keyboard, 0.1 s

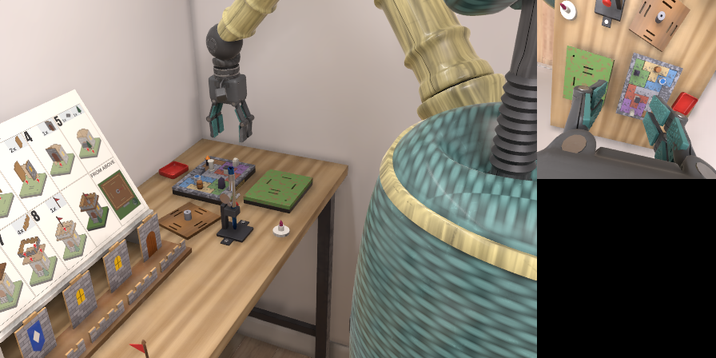R -111 580 1300, 1 100 0, -90 1 43, 70. Base. Camera 1574, -1 49 87, 100 3 0

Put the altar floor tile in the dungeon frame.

esc
